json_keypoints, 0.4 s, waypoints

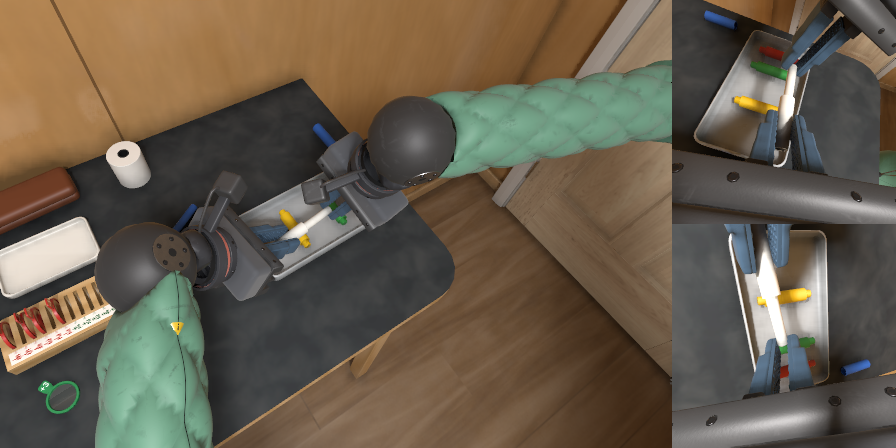R 665 -603 896, 35 -14 -93, 75 -55 37, 10. L 719 -534 897, -45 -63 -64, -81 58 0, 16. Camera 632 -264 1419, 4 -51 -86, -98 -20 8
{"right": {"points": [623.3, -585.8, 1006.9, 653.7, -594.8, 890.2, 676.1, -611.1, 901.1]}, "left": {"points": [772.7, -458.5, 973.7, 704.1, -523.0, 897.2, 733.4, -544.1, 897.1]}}

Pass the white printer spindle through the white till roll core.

{"right": {"points": [643.1, -558.6, 1006.6, 677.4, -570.4, 891.8, 692.4, -581.4, 899.2]}, "left": {"points": [772.5, -458.5, 973.6, 710.3, -527.7, 897.1, 726.5, -539.4, 897.1]}}
